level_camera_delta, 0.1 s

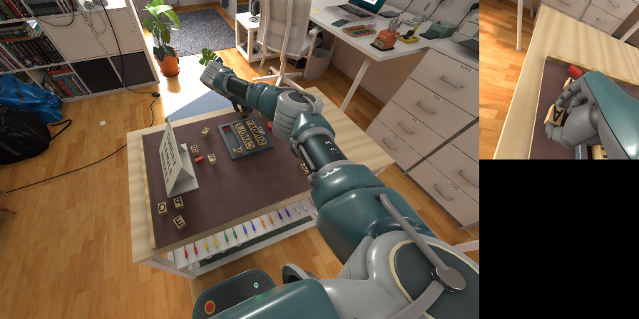R 16 517 631, -2 98 21, 100 0 10, 17, tips 15 24 124, 15 69 125, 7 44 74, -10 40 66, -21 39 59. Base. Camera 550, 0 81 58, 100 0 0

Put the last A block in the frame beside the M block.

R500498500500500500495t500502500i500496500m500500500r500500500l500501499 B500500500
